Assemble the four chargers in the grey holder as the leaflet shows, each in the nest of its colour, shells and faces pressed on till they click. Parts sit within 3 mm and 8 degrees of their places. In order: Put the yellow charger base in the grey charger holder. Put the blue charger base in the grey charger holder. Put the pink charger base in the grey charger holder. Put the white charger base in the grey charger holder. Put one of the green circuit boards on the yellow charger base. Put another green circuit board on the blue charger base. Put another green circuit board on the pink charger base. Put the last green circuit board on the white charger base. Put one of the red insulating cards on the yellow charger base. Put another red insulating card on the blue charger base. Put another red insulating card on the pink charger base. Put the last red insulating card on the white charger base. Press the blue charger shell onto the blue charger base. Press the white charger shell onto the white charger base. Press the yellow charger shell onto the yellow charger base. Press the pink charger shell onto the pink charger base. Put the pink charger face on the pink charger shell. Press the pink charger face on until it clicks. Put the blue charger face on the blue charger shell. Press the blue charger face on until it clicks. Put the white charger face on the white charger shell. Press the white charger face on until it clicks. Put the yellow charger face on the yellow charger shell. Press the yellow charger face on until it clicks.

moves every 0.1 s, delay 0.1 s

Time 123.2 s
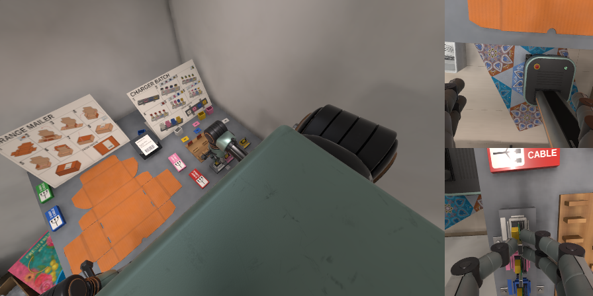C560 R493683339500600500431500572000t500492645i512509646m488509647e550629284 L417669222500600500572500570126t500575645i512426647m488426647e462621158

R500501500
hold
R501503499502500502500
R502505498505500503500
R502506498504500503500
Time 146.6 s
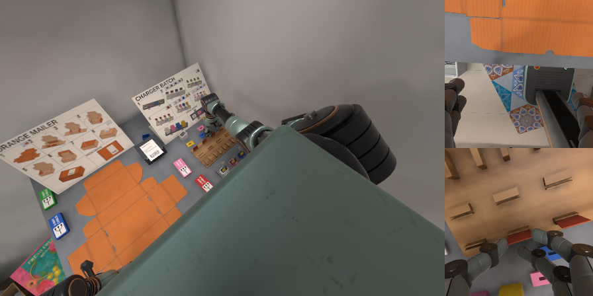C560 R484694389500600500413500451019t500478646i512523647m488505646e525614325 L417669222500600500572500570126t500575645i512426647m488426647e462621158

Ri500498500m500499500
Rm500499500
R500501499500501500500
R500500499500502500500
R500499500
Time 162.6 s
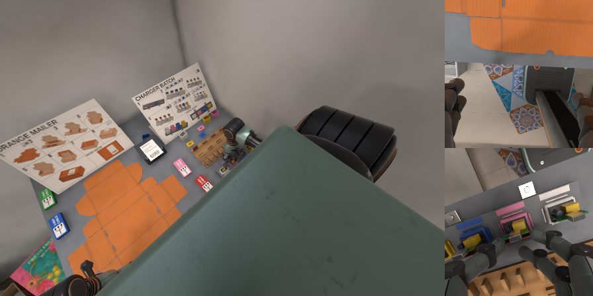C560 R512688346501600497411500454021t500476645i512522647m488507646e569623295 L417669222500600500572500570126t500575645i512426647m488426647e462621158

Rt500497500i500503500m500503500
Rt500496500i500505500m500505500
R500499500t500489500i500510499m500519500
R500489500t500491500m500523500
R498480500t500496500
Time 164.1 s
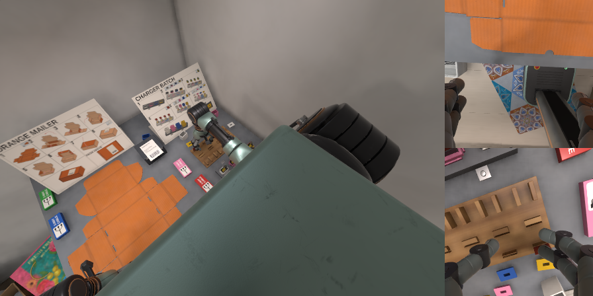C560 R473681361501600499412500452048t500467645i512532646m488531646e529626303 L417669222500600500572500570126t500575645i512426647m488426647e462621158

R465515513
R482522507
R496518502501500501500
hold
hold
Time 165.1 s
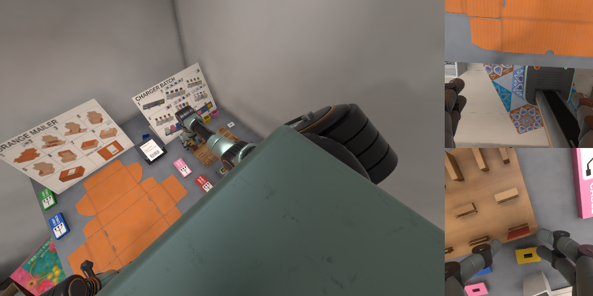C560 R460691366500600500413500452041t500471645i512529646m488528646e514620309 L417669222500600500572500570126t500575645i512426647m488426647e462621158

R500507499t500505500i500495500m500496500
Rt500505500m500496500
Rt500505500i500495500m500496500
Rt500505500i500496500m500496500
Rt500502500i500499500m500496500
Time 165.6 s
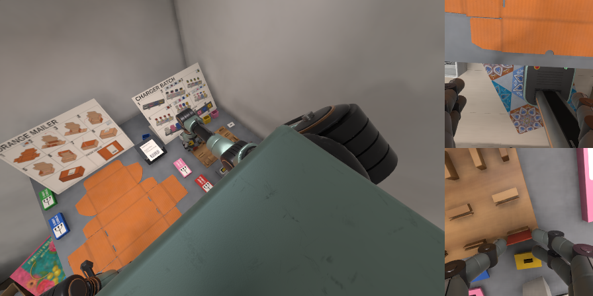C560 R460694366500600500413500451029t500477645i512523647m488523646e513620309 L417669222500600500572500570126t500575645i512426647m488426647e462621158

Rt500499500i500501500m500496500
Rm500496501
Rm500496501
Rm500495500
Rm500494500
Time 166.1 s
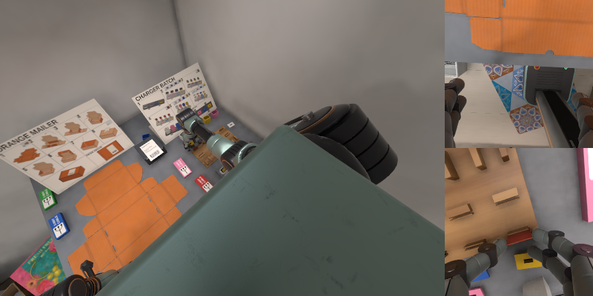C560 R460694366500600500413500451027t500477646i512524647m488517647e513620309 L417669222500600500572500570126t500575645i512426647m488426647e462621158

Rm500494500
Rm500494500
Rm500494500
Rm500494500
Rt500501500i500499500m500499500
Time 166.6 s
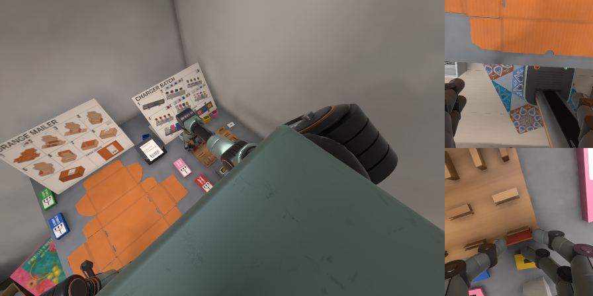C560 R460694366500600500413500451023t500477646i512524647m488509647e513620309 L417669222500600500572500570126t500575645i512426647m488426647e462621158

Rt500502500i500498500m500500499
Rt500504500i500496500m500497500
Rt500501500i500499500m500499500
hold
R500501500500501500500m500500499
R500500500500502500500
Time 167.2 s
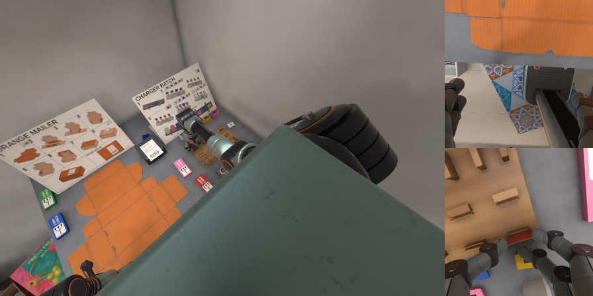C560 R460694366500600500413500451020t500478646i512524647m488506647e513620309 L417669222500600500572500570126t500575645i512426647m488426647e462621158

R500499500t500502499i500498499m500499499
R501497500m500499500
R501495500
R501493500
R500492499
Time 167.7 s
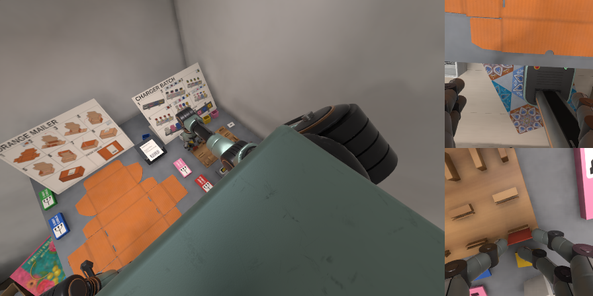C560 R460692366500600500412500452019t500478645i512523647m488505646e513620309 L417669222500600500572500570126t500575645i512426647m488426647e462621158

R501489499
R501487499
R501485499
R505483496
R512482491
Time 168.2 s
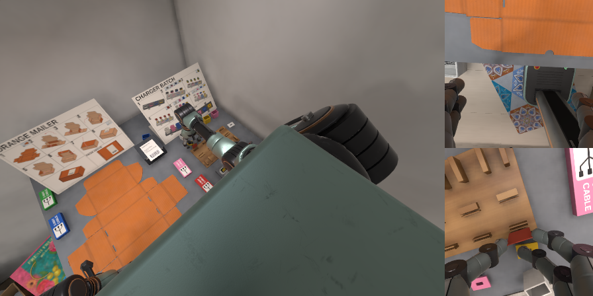C560 R460685365500600500412500452019t500478645i512523647m488505646e515621307 L417669222500600500572500570126t500575645i512426647m488426647e462621158

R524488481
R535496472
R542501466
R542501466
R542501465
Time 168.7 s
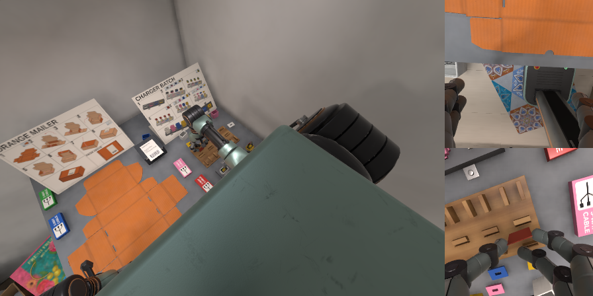C560 R473681355500600501412500452018t500479645i512523646m488505646e528627298 L417669222500600500572500570126t500575645i512426647m488426647e462621158

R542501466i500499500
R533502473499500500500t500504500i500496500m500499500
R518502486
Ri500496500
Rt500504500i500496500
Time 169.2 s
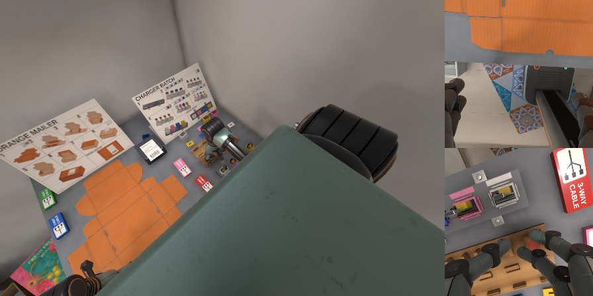C560 R490681342500600500412500453013t500482645i512519646m488505646e547630287 L417669222500600500572500570126t500575645i512426647m488426647e462621158

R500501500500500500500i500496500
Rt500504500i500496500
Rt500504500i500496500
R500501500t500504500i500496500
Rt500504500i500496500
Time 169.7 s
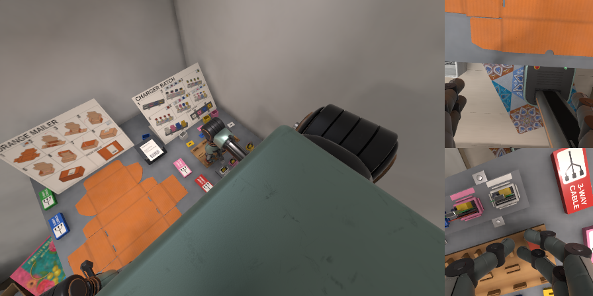C560 R490681341500600500412500453005t500487645i512514646m488504646e547630286 L417669222500600500572500570126t500575645i512426647m488426647e462621158

R499501500t500497500i500501500m500508500
R494502503t500488500i500510500m500517500
R487503506t500479500i500519500m500525500
R481505509t500481500i500518500m500521500
R479505509m500514500
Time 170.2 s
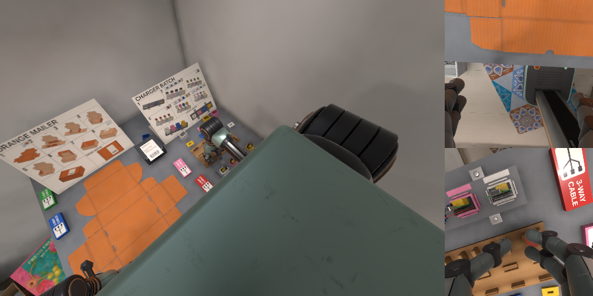C560 R488681343500600500412500453023t500479645i512520646m488518646e544630287 L417669222500600500572500570126t500575645i512426647m488426647e462621158

R480505509t500495500i500506500
R482504508
R488503506
hold
hold
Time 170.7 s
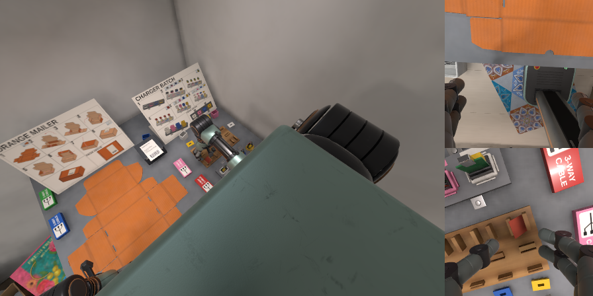C560 R479683347500600500412500453048t500467645i512532646m488532646e534629290 L417669222500600500572500570126t500575645i512426647m488426647e462621158

hold
hold
R492506498500494500500t500497500i500503500m500503500
R484512496500489500500t500491500i500509500m500508500
R478515494500485500500
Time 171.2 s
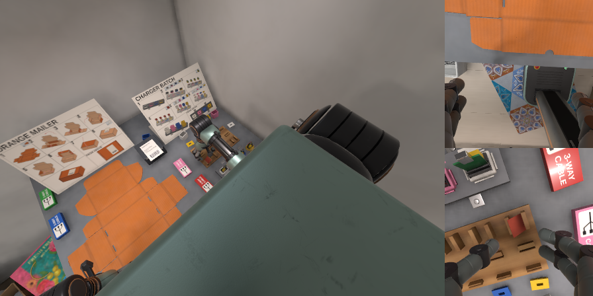C560 R477684347500600500413500450049t500466645i512532646m488532646e533629290 L417669222500600500572500570126t500575645i512426647m488426647e462621158

R477516493500484500500
R480519494501487500500t500498500
R486522496501491500500
R492523498500495500500
R498521499
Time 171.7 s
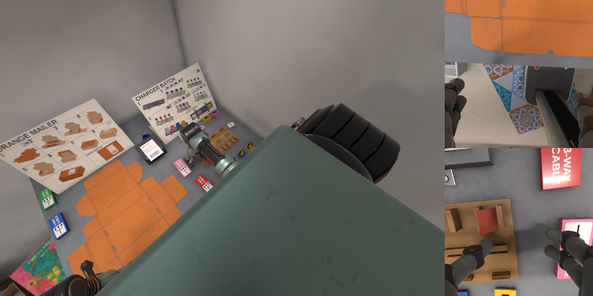C560 R467693344500600500427500432064t500458645i512540646m488540646e523628288 L417669222500600500572500570126t500575645i512426647m488426647e462621158

R501513498
R503505497
R504501496
R505501495
R505501495
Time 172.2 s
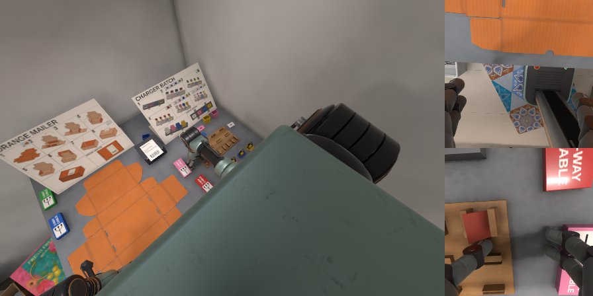C560 R467698343500600500428500430064t500458645i512540646m488540646e523628288 L417669222500600500572500570126t500575645i512426647m488426647e462621158

R505501495
R504501496
R504501496
hold
R502501498
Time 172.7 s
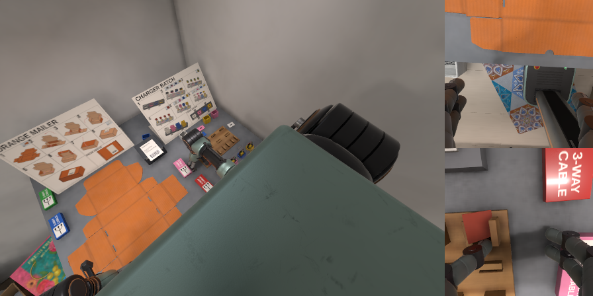C560 R469698341500600500428500430064t500458645i512540646m488540646e525629286 L417669222500600500572500570126t500575645i512426647m488426647e462621158

hold
hold
R499499501
R498495502
R498487502
R500480501501500501500
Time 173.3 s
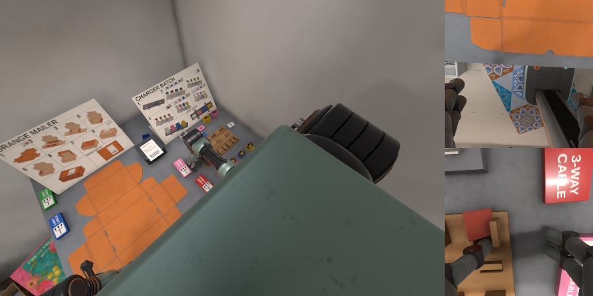C560 R469697341500600500428500430064t500458645i512540646m488540646e525629286 L417669222500600500572500570126t500575645i512426647m488426647e462621158

R506477498503500503500
R513479495506500506500
R521488491511500510500
R526497489515500514500
R529502488517500516500
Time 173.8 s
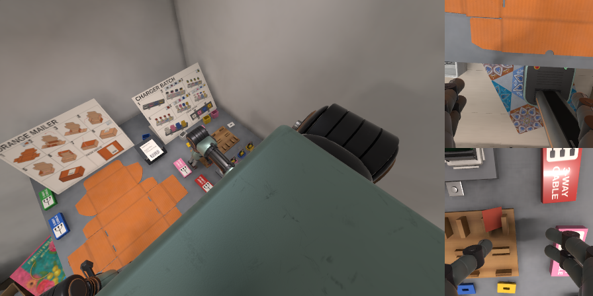C560 R473687340492599509428500430064t500458645i512540646m488540646e533630278 L417669222500600500572500570126t500575645i512426647m488426647e462621158

R529503489518500517500
R525505490515500515500
R521506492512500511500
R512505495507500507500
R504503498
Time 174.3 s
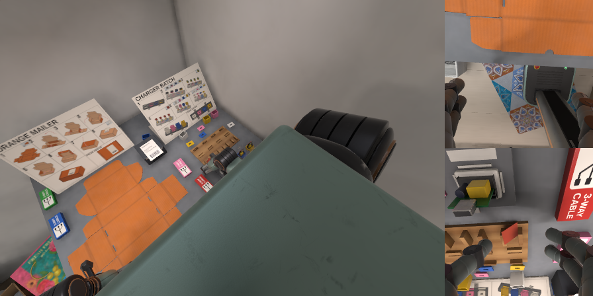C560 R486688335467588534428500430064t500458645i512540646m488540646e560625260 L417669222500600500572500570126t500575645i512426647m488426647e462621158

hold
hold
hold
R499507502t500504500i500496500m500496500
R496512505t500505500i500495500m500495500
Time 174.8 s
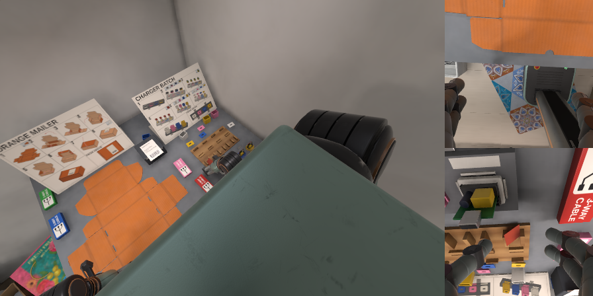C560 R487689335465586536428500430064t500458645i512540646m488540646e562624258 L417669222500600500572500570126t500575645i512426647m488426647e462621158

R494516507t500505500i500495500
R493518507i500498500m500498500
R494517506t500512498i500491499m500491499
R495513505t500504500i500497500m500497500
R497508503t500511498i500491499m500491499
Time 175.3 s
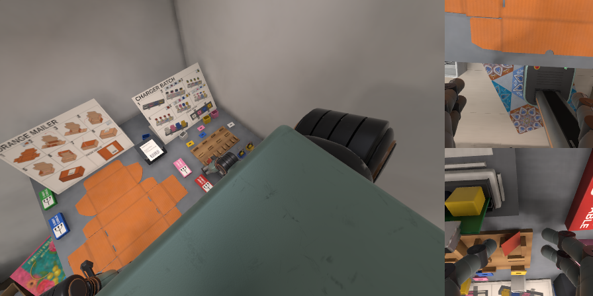C560 R484696338465587536428500430051t500466645i512534646m488534646e558626262 L417669222500600500572500570126t500575645i512426647m488426647e462621158

Rt500495501i500502501m500503501
hold
hold
hold
Rt500507500i500492500m500493500
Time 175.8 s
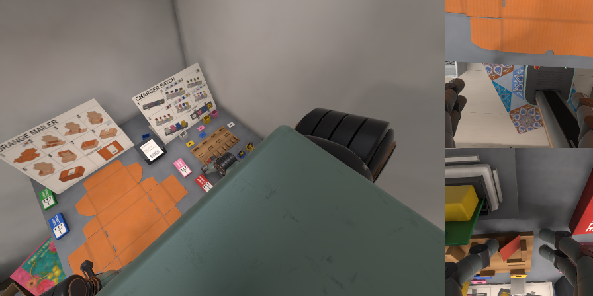C560 R483698339465586536428500430050t500466645i512533647m488533647e557627263 L417669222500600500572500570126t500575645i512426647m488426647e462621158

Rt500512500i500488500m500488500
Rt500512500i500487500m500488500
Rt500512500i500487500m500487500
Rt500502499i500499499m500499499
R500501499t500504498i500499499m500499499
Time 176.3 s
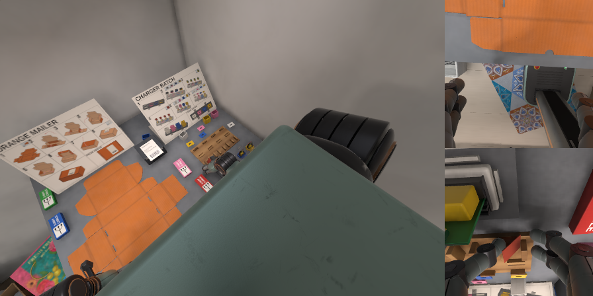C560 R483698339465586536428500430027t500476646i512520647m488521647e557627263 L417669222500600500572500570126t500575645i512426647m488426647e462621158

Rt500506497i500499498m500498498
R500500500t500510497i500493498m500493498
R501499500
R501498500t500500502i500498501m500503501
R501499500t500499503i500500502
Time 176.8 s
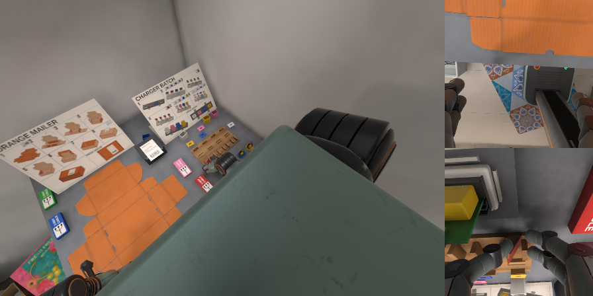C560 R483698338465586536428500430013t500486643i512514645m488517645e557627263 L417669222500600500572500570126t500575645i512426647m488426647e462621158

R500499501t500498502i500502501m500500501
R499499501t500504499i500497499m500494499
R499499501t500501500i500500501m500498500
R500499500t500499500i500501500m500501500
R500500500t500502500i500499500m500499500
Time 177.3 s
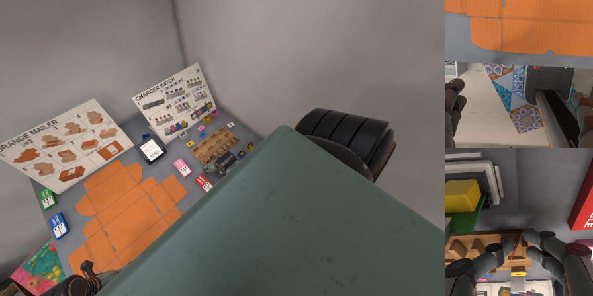C560 R483696339465586536428500430011t500486644i512514646m488516646e557627263 L417669222500600500572500570126t500575645i512426647m488426647e462621158

Rt500499501i500500501m500498501
Rt500501500i500499500m500499500
Rt500498501i500501501m500498501
Rm500499500
Ri500501500
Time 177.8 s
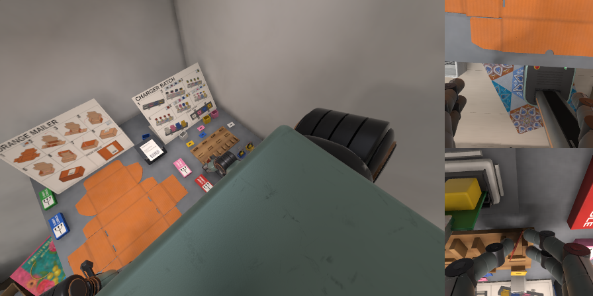C560 R483696339465586536428500430012t500486645i512514647m488516646e557627263 L417669222500600500572500570126t500575645i512426647m488426647e462621158

hold
hold
R499500499
R498499498
R497499499t500499500
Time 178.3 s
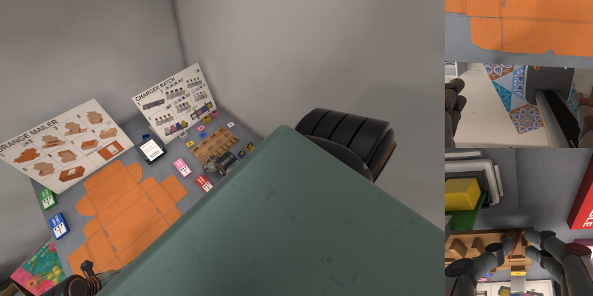C560 R483696338465586536428500430013t500485646i512515647m488515646e557627263 L417669222500600500572500570126t500575645i512426647m488426647e462621158

R497499500
R496500503
R496500504
hold
R499501501
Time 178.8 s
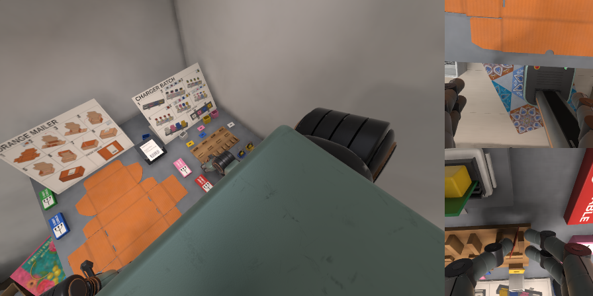C560 R481695339465586536428500430014t500484646i512515647m488515646e555627263 L417669222500600500572500570126t500575645i512426647m488426647e462621158

hold
hold
Rt500505500i500496500m500496500
R501502500500501499500i500495500
Rt500505500i500495500m500495500
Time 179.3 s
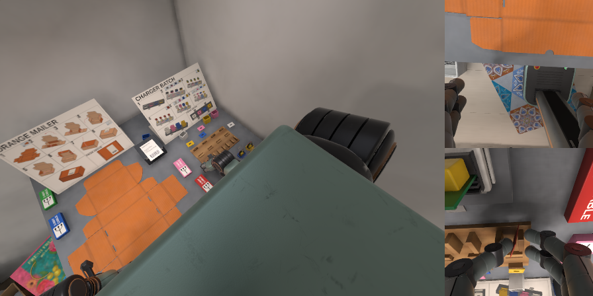C560 R481695339465586536428500430012t500485646i512514647m488514646e555627263 L417669222500600500572500570126t500575645i512426647m488426647e462621158

R501501500500500500500t500505500i500495500m500495500
R501501500t500505500i500495500m500495500
R502501501t500505500i500495500m500495500
Rt500501499i500499499m500499499
Rt500504497i500497498m500497498
